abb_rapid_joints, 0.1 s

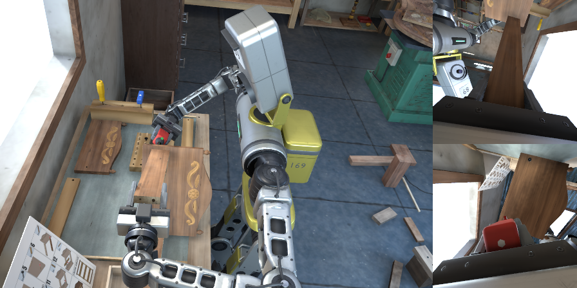R joints 9 66 -43 96 -4 62 -154, 363 -200 192, 21 97 13, -86 25 -45, 42. L joints 91 90 -90 103 3 78 -89, 351 268 455, -1 -100 4, 100 -1 0, 60. Torso joints 463. Base. Camera 282 883 1166, -9 -74 -67, -99 2 11
T_ROB_R: MoveAbsJ [8.7,66.4,-43.3,95.9,-3.9,62.4,-153.8], vmax, fine, tool0;
T_ROB_R: g_MoveTo 41.8;
T_ROB_L: MoveAbsJ [91.4,90.4,-89.6,103.1,2.5,77.9,-88.7], vmax, fine, tool0;
T_ROB_L: g_MoveTo 60.0;
Set_torso [463.3];
Set_base [0.0,0.0,0.0];

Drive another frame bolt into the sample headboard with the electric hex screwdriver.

T_ROB_R: MoveAbsJ [8.8,66.0,-43.3,97.0,-3.7,61.7,-153.7], vmax, fine, tool0;
T_ROB_R: g_MoveTo 31.8;
T_ROB_L: MoveAbsJ [91.4,90.3,-89.6,103.9,2.2,77.0,-88.8], vmax, fine, tool0;
T_ROB_L: g_MoveTo 49.9;
Set_base [-0.1,-0.1,0.0];
